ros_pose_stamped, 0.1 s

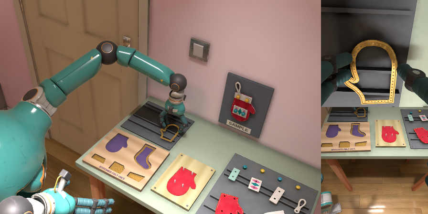R 406 -101 287, 26 76 -60, 96 -28 6, 126, tips 0 -75 146, 12 74 147, -12 74 147. L 510 499 29, -1 0 -100, 95 -31 -1, 56, tips 0 37 145, 12 -35 147, -12 -37 146. Base. Camera 711 -595 1053, -18 75 -64, 96 27 4
right_pose: {position: {x: 0.4062, y: -0.1015, z: 0.2868}, orientation: {x: -0.707, y: -0.548, z: -0.373, w: 0.245}}
right_gripper: {position: 0.1261}
right_thumb: {thumb_x: 0.0000, thumb_y: -0.0749, thumb_z: 0.1456}
right_index: {index_x: 0.0115, index_y: 0.0736, index_z: 0.1467}
right_middle: {middle_x: -0.0115, middle_y: 0.0736, middle_z: 0.1467}
left_pose: {position: {x: 0.5098, y: 0.4993, z: 0.0292}, orientation: {x: -0.809, y: -0.588, z: 0.006, w: 0.002}}
left_gripper: {position: 0.0562}
left_thumb: {thumb_x: 0.0000, thumb_y: 0.0370, thumb_z: 0.1452}
left_index: {index_x: 0.0115, index_y: -0.0354, index_z: 0.1468}
left_middle: {middle_x: -0.0115, middle_y: -0.0371, middle_z: 0.1464}
base: {forward: 0.0000, left: 0.0000, turn_left: 0.000}

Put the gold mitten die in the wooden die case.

right_pose: {position: {x: 0.4063, y: -0.1015, z: 0.2868}, orientation: {x: -0.707, y: -0.548, z: -0.373, w: 0.245}}
left_pose: {position: {x: 0.5099, y: 0.4993, z: 0.0316}, orientation: {x: -0.809, y: -0.588, z: 0.005, w: 0.002}}
left_gripper: {position: 0.0563}
left_thumb: {thumb_x: 0.0000, thumb_y: 0.0368, thumb_z: 0.1455}
left_index: {index_x: 0.0115, index_y: -0.0354, index_z: 0.1469}
left_middle: {middle_x: -0.0115, middle_y: -0.0359, middle_z: 0.1464}
